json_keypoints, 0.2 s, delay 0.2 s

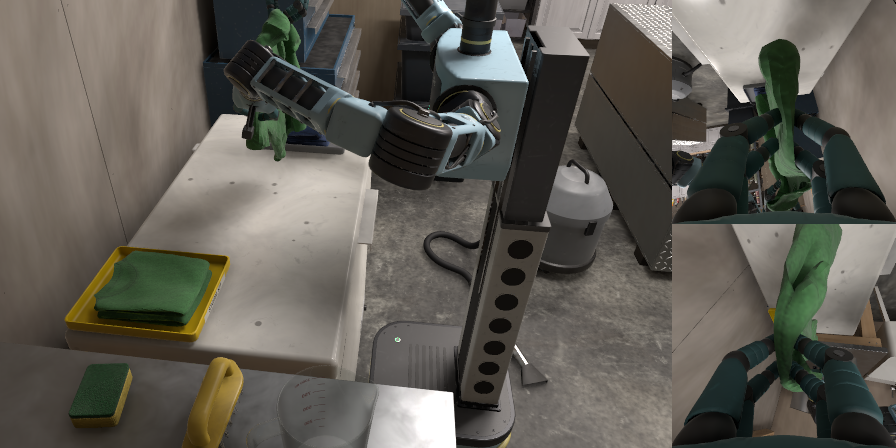R 471 -56 437, 36 49 -79, -93 23 -27, 0, tips 18 -5 132, 19 10 132, -19 9 132, -19 -7 132. L 471 147 319, 18 -76 -63, 98 7 19, 0, tips 19 9 132, 19 -7 132, -19 -12 131, -19 3 131. Base. Camera 193 1132 764, 10 -80 -59, -99 -13 1
{"right": {"points": [428.4, -115.0, 532.5, 480.4, -58.0, 440.1, 461.8, -53.3, 434.6], "thumb": [18.4, -5.4, 131.9], "index": [18.6, 10.4, 132.2], "middle": [-18.6, 9.0, 132.3], "ring": [-18.6, -7.4, 132.4]}, "left": {"points": [449.9, 238.3, 394.1, 481.1, 148.2, 320.6, 461.5, 146.7, 316.8], "thumb": [18.9, 8.7, 131.9], "index": [18.6, -6.5, 132.2], "middle": [-18.6, -11.8, 130.7], "ring": [-18.6, 3.1, 131.3]}, "base": [0.0, 0.0, 0.000]}

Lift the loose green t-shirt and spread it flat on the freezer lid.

{"right": {"points": [427.9, -130.2, 522.8, 479.6, -74.5, 429.4, 460.9, -71.2, 423.2], "thumb": [18.4, 25.2, 110.2], "index": [18.6, -32.9, 98.5], "middle": [-18.6, -32.8, 98.1], "ring": [-18.6, 33.6, 97.9]}, "left": {"points": [439.0, 229.4, 445.7, 480.9, 160.3, 356.4, 461.7, 158.5, 351.1], "thumb": [18.9, -21.5, 112.1], "index": [18.6, 35.1, 97.5], "middle": [-18.6, 28.1, 101.9], "ring": [-18.6, -35.9, 97.3]}}
